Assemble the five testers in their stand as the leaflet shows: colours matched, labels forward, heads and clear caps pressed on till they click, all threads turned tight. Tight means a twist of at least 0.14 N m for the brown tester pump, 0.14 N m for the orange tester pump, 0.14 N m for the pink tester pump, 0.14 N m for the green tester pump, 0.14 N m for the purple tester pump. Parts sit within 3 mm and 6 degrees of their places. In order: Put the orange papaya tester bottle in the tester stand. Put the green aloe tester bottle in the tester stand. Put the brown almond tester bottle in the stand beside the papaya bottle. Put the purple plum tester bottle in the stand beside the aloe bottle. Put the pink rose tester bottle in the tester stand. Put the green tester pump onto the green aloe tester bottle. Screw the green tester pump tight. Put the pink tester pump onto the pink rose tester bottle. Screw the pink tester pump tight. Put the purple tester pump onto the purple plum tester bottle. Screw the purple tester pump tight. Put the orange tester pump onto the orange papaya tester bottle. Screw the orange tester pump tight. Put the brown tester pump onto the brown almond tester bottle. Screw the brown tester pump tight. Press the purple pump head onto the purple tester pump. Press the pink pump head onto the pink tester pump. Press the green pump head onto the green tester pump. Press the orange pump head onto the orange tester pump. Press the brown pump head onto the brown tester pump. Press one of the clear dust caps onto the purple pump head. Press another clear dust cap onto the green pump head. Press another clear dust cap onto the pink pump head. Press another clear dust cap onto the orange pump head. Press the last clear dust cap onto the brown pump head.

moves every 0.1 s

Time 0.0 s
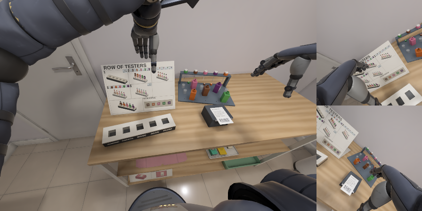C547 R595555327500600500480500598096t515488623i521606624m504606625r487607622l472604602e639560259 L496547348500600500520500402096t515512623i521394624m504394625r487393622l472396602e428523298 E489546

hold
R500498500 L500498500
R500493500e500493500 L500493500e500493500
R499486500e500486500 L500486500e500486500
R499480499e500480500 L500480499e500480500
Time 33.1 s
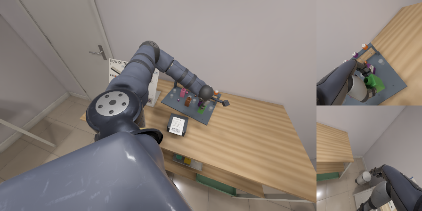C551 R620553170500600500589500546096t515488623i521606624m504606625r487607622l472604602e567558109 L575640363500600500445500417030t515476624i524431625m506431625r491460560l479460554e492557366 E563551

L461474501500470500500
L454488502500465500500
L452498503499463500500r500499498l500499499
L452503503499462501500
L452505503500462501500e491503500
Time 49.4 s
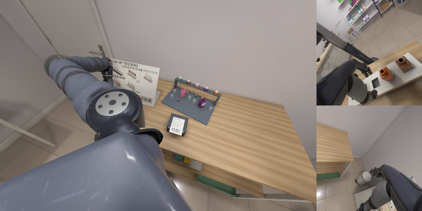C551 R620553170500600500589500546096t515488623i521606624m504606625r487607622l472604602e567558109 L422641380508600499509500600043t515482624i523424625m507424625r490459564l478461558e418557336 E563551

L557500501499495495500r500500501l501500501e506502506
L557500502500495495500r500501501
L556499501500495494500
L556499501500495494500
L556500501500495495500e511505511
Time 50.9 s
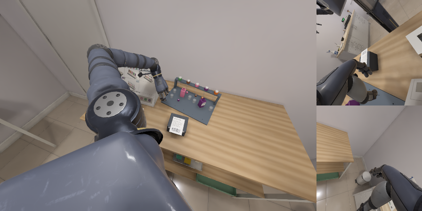C551 R620553170500600500589500546096t515488623i521606624m504606625r487607622l472604602e567558109 L513639383532594506482500598043t515482624i523424625m507424625r490460566l479461559e444557358 E563551

L556499501501495494500
L556499501501495494500
L555499500502495495500
L555500500502495495500e536497511
L556500501502495495500
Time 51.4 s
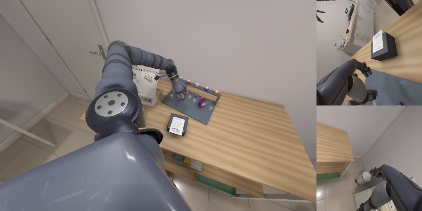C551 R620553170500600500589500546096t515488623i521606624m504606625r487607622l472604602e567558109 L544639383540591511473500596043t515482624i523424625m507424625r490460566l479461559e462557364 E563551

L556499501502496495500
L556500501502496495500
L556500501502495495500
L554506502502495496500
L549513503501496496500
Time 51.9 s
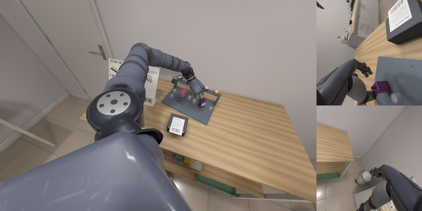C551 R620553170500600500589500546096t515488623i521606624m504606625r487607622l472604602e567558109 L573641384545588517465500594043t515482624i523424625m507424625r490460566l479461559e484559367 E563551

L535519504
L520521504
L507514503
hold
hold
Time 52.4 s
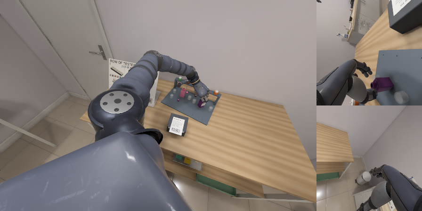C551 R620553170500600500589500546096t515488623i521606624m504606625r487607622l472604602e567558109 L581648385547587517464501593043t515482624i523424625m507424625r490460566l479461559e496566364 E563551

hold
L503506502t500502500i500497500m500497500
L507513504
L509517504
L508517504
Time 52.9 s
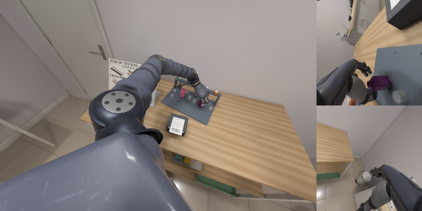C551 R620553170500600500589500546096t515488623i521606624m504606625r487607622l472604602e567558109 L584653387547587517464500593048t515484624i523422625m507421625r490460566l479461559e500570363 E563551

L508515503
L507512502
L504507501
hold
hold
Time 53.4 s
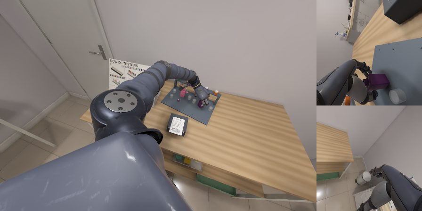C551 R620553170500600500589500546096t515488623i521606624m504606625r487607622l472604602e567558109 L586657388547587517464500593048t515484624i523421625m507421625r490460566l479461559e506575360 E563551

hold
hold
Lt500495500i500504500m500504500
Li500505500m500505500
Lt500495500i500505500m500505500
Lt500496500i500505500m500505500
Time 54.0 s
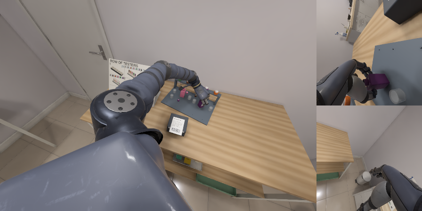C551 R620553170500600500589500546096t515488623i521606624m504606625r487607622l472604602e567558109 L586657388547587518464500593039t515480624i523426625m507426625r490460566l479461559e506575360 E563551

Lt500496500i500505500m500505500
Li500505500m500505500
Lt500501500i500505500m500502500
Lt501490498i500505499m500505498r500500499
Lt502477494i499509497m499509496r500500497l500500497
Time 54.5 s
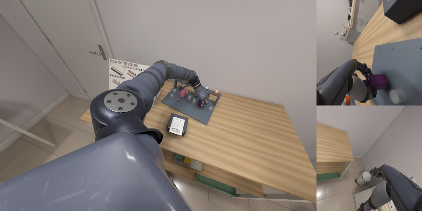C551 R620553170500600500589500546096t515488623i521606624m504606625r487607622l472604602e567558109 L586657388547587518464500593034t515479625i524431626m507430626r490460566l479461559e506575360 E563551

Lt503467489i498513496m499513495
L499498500r500500497
L493490498i498516496m500515495r500500497l501499498
L484482495l501499498
L467482493500503500500r500500497l501499498e460475513
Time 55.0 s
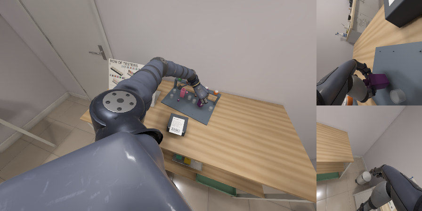C551 R620553170500600500589500546096t515488623i521606624m504606625r487607622l472604602e566558109 L583653387547587518464500593030t515476624i523431625m507431625r490460561l479460555e500571363 E563551

L452488492500506500500e454479511
L444493491500507500500r500499497l500500498e451485508
L444495491500508500500e451487503
L443496491499508500500e454489500
L444496492499508500500r500499498l500499498
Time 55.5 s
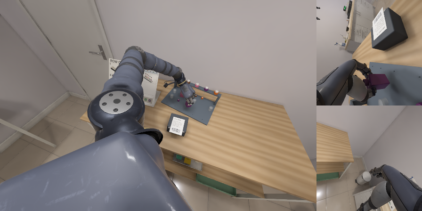C551 R620553170500600500589500546096t515488623i521606624m504606625r487607622l472604602e567558109 L555649382549586512476500597030t515476624i523431625m507431625r490459558l479460553e475562366 E563551

L443496492499508501500
L443496491499508501500
L443496491500508501500r500499499
L444496492500508500500
L444495492499508500500
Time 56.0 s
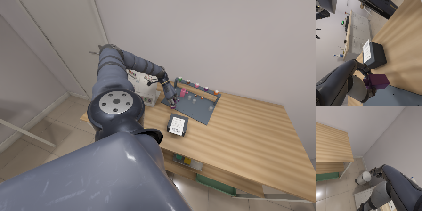C551 R620553170500600500589500546096t515488623i521606624m504606625r487607622l472604602e567558109 L526647377550587506490500599030t515476624i523431625m507431625r490458556l478458551e452559361 E563551

L444496491499508501500
L444496491499508501500
L444496492500508501500e468496481
L444496492500507501500e469497479
L444496491499507501500e470496480
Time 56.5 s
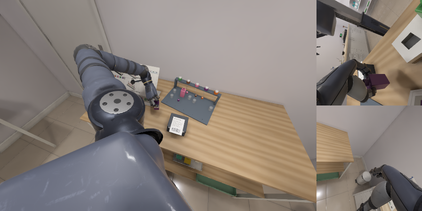C551 R620553170500600500589500546096t515488623i521606624m504606625r487607622l472604602e567558109 L496644372549587498503500600030t515476624i523431625m507431625r490458556l478458551e433555351 E563551

L444495491499508500500e474495480
L445495492500508500500e476496480
L445496492500507501500
L448498492500507501500
L463506494500505501500
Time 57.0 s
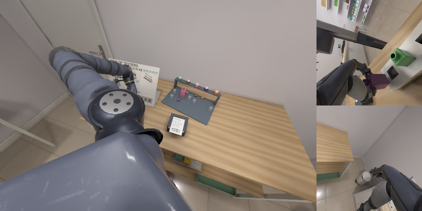C551 R620553170500600500589500546096t515488623i521606624m504606625r487607622l472604602e567558109 L466642367549587491517500599030t515476624i523431625m507431625r490458556l478458551e421553341 E563551

L480514497500503501500
L493512500
hold
hold
L500499499
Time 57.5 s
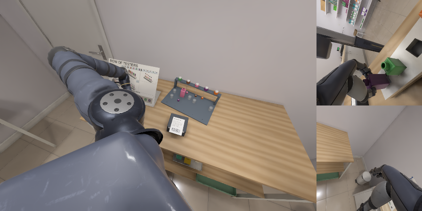C551 R620553170500600500589500546096t515488623i521606624m504606625r487607622l472604602e567558108 L461646366548587490519500598030t515476624i523431625m507431625r490458556l478458551e421553341 E563551

hold
hold
L500501499
L500503497499499499500
L499506498
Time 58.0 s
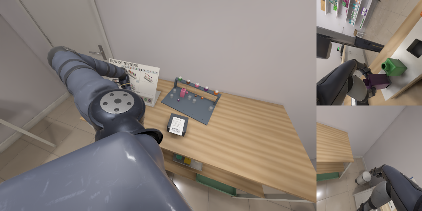C551 R620553170500600500589500546096t515488623i521606624m504606625r487607622l472604602e567558109 L461646365548587490519501598030t515476624i523431625m507431625r490458556l478458551e421553341 E563551

L500509499
L500511500
L500511501
L500511500e503504504
L500510500e502504503
